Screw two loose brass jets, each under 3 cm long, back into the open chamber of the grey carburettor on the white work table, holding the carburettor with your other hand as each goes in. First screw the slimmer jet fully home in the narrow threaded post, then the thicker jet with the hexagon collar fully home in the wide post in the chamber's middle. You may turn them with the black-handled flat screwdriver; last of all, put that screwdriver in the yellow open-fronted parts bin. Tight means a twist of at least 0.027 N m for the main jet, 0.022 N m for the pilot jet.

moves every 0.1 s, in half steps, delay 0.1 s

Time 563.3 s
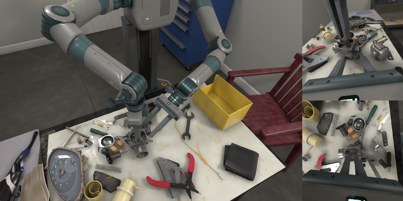C548 R487681366500600501501499600014e422585415 L495695378432553449440500580054e591653481

hold
R502494502
R502494502498494502500
R502494502498462500500
R502496502498422500500
R500498504498390500500e500512498
R500498502498372500500
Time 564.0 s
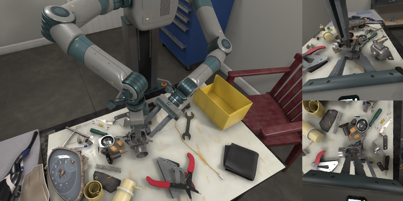C548 R487681366500600500475500597014e422587415 L495695378432553450440500580054e591653481

R500496502498366500500
R502496502498364502500e504516496
R500498504498364502500
R502498504500362502500e508508497
R500498502500362500500
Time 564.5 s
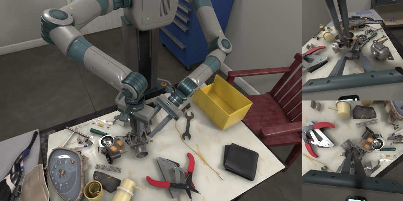C548 R487681366500600500405500532014e421589415 L495695378432553450440500580054e591653481

R502496502500362500500
R500496502498364500500e502510498
R500498504498364502500
R500498502498362502500
R502498502500362502500e508512497
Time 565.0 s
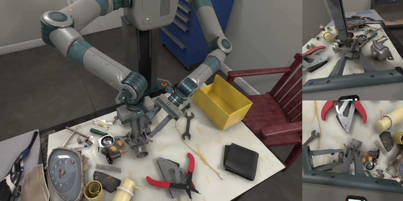C548 R487681366500600500423500436014e420591415 L495695378432553450440500580054e591653481

R502496502500362500500
R502496502498364500500
R500498504498364500500e502510498
R500498504498362500497
R500498502498362500500
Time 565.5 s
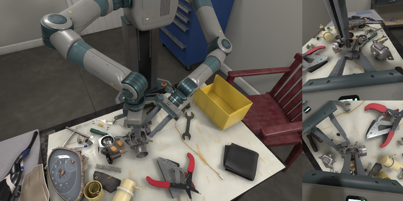C548 R487681366500600500514500401011e419592415 L495695378432553450440500580054e591653481

R500496502498362500500e502510498
R500496502498364500500
R500496502498364502500e508504497
R502498504498362502500
R502498502498362502500
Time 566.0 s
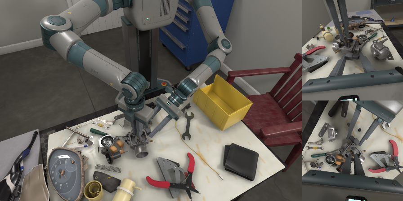C548 R487681366500600500592500460011e419594415 L495695378432553450440500580054e591653481

R502498502500362500500e508508497
R500498502500370500500
R500498502500408500500
R500500504
hold
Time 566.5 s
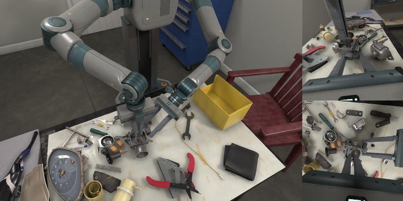C548 R487681366500600500589500546011e419595415 L495695378432553450440500580054e591653481

hold
R502498502500500500500
hold
hold
R502498502500500500489
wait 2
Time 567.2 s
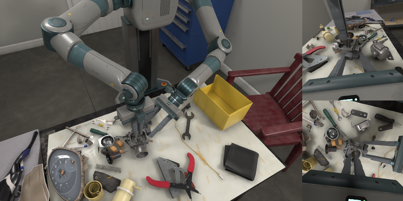C548 R488681366500600500587500549007e419595415 L495695378432553450440500580055e591653481

hold
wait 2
R498498502498524500500
R498498502498550500500
R498498502500584500500e506496498
R500498502500608500500
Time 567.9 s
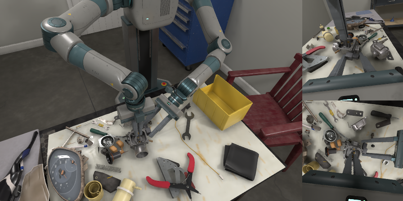C548 R487681366500600500596500527007e419595415 L495695378432553450441500580054e591653480

R500498502500624500500
R500498502500630500500e506496498
R500498502500630500500
R500498502500630500500
R500498502500630500500e510494497
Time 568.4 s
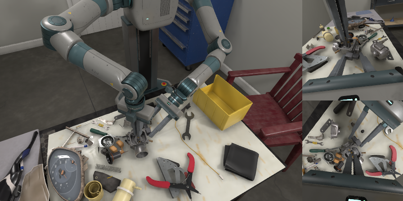C548 R487681366500600500579500439007e419594415 L495695378432553450441500580054e591653480

R500498502500632500500
R500498502500632500500
R500498502500632500500e510496497
R502498502500630500500
R502498502500630500500
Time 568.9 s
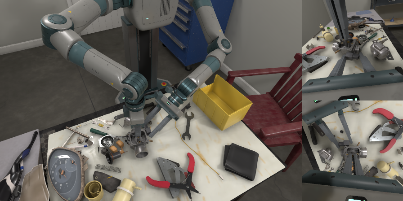C548 R487681366500600500494500400007e420592415 L495695378432553450441500580054e591653481

R502498500500630500500e512496497
R500498500500630498500
R500498500500630498500e508490499
R500498500500632498500
R500498500500632500500
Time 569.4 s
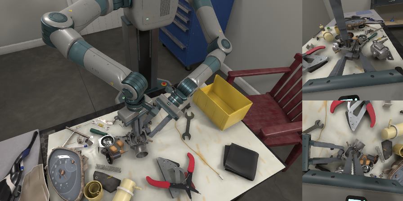C548 R487681367500600500415500448007e420590415 L495695378432553450441500580054e591653480

R500498500500632500500e510496497
R500498500500630500500
R500498500500630500500e512490497
R500498500500630500500
R500498500500630500500
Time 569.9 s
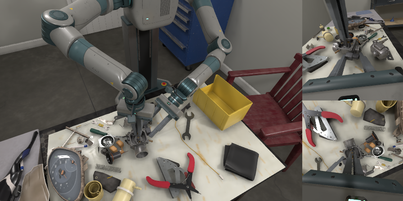C548 R487681367500600500409500541007e421588415 L495695378432553450441500580054e591653480

R500498500500632500500e508496499
R500498500500632500500
R500498500500632500500e510490499
R500498500500624500500
R500498500500588500500
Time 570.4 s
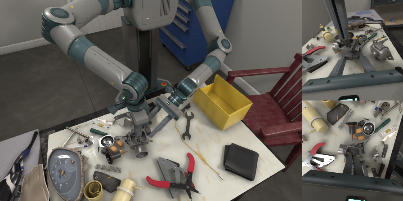C548 R487681366500600500481500598007e422586415 L495695378432553450441500580054e591653480

hold
hold
hold
hold
R500498502500500500500
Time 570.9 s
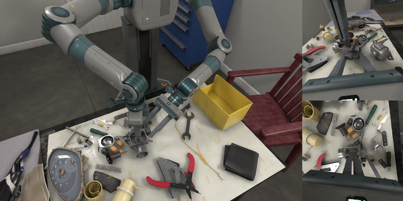C548 R487681366500600501501499600007e422586415 L495695378432553450441500580054e591653481

hold
hold
hold
R500498502500500500500
hold
